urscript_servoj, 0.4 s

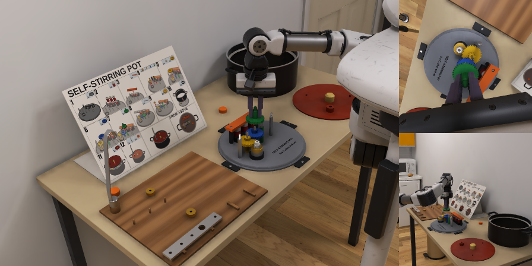R joints 63 102 -74 120 109 -97 103, 638 -4 140, 0 1 -100, 68 73 1, 15. Torso joints 541. Base. Camera -193 831 835, 67 -50 -54, -63 -78 -6
servoj([1.0954, 1.7768, -1.2907, 2.0883, 1.8951, -1.6991, 1.7971])
rq_move(221)
set_torso([0.541])
set_base([0.000, 0.000, 0.0000])

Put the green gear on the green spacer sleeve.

servoj([1.1697, 1.7552, -1.3254, 2.0777, 1.8508, -1.6904, 1.7066])
rq_move(236)
